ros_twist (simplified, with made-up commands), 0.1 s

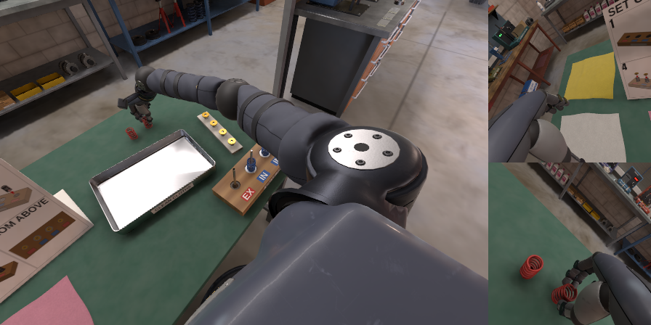R 765 -253 37, 0 -1 -100, 98 21 0, 22, tips 16 28 124, 23 65 125, 6 64 125, -10 43 57, -22 41 52. L 370 560 241, 0 0 -100, -82 -57 0, 96, tips 15 12 123, 21 -106 124, 4 -106 125, -13 -107 122, -28 -104 102. Base. Head -50 55. Camera 97 -55 574, 37 -44 -82, -77 -64 0

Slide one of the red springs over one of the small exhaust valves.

right_twist: {linear: {x: -0.014, y: -0.009, z: 0.108}, angular: {x: 0.00, y: 0.00, z: 0.00}}
right_gripper: {position: 0.007}
right_thumb: {thumb_x: 0.000, thumb_y: 0.000, thumb_z: 0.000}
right_index: {index_x: 0.000, index_y: 0.000, index_z: 0.000}
right_middle: {middle_x: 0.000, middle_y: 0.000, middle_z: 0.000}
right_ring: {ring_x: 0.000, ring_y: 0.000, ring_z: 0.000}
right_little: {little_x: 0.000, little_y: 0.000, little_z: 0.000}
left_twist: {linear: {x: 0.000, y: 0.000, z: 0.000}, angular: {x: 0.00, y: 0.00, z: 0.00}}
left_gripper: {position: 0.096}
left_thumb: {thumb_x: 0.000, thumb_y: 0.000, thumb_z: 0.000}
left_index: {index_x: 0.000, index_y: 0.000, index_z: 0.000}
left_middle: {middle_x: 0.000, middle_y: 0.000, middle_z: 0.000}
left_ring: {ring_x: 0.000, ring_y: 0.000, ring_z: 0.000}
left_little: {little_x: 0.000, little_y: 0.000, little_z: 0.000}
cmd_vel: {linear: {x: 0.000, y: 0.000}, angular: {z: 0.00}}
head: {pan: 0.00, tilt: 0.00}
